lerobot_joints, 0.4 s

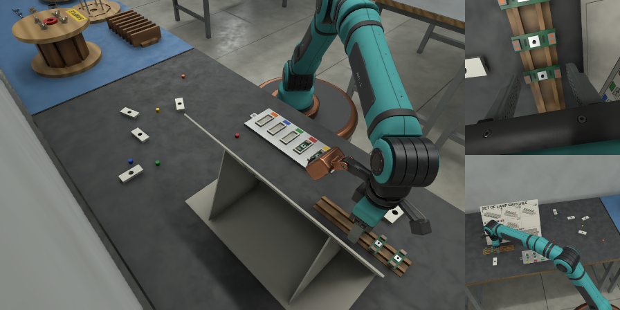R joints -56 33 68 0 79 136, 569 756 28, 0 0 -100, 99 17 0, 62. Base. Camera 987 883 636, -35 -57 -74, -84 54 -1
{"j1.pos": -56.1, "j2.pos": 32.8, "j3.pos": 68.0, "j4.pos": -0.1, "j5.pos": 79.0, "j6.pos": 136.5, "grip.pos": 56, "forward.pos": 0.0, "left.pos": 0.0, "turn_left.pos": 0.0}

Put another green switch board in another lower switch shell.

{"j1.pos": -56.1, "j2.pos": 32.8, "j3.pos": 67.6, "j4.pos": -0.1, "j5.pos": 79.5, "j6.pos": 136.5, "grip.pos": 38, "forward.pos": 0.0, "left.pos": 0.0, "turn_left.pos": 0.0}
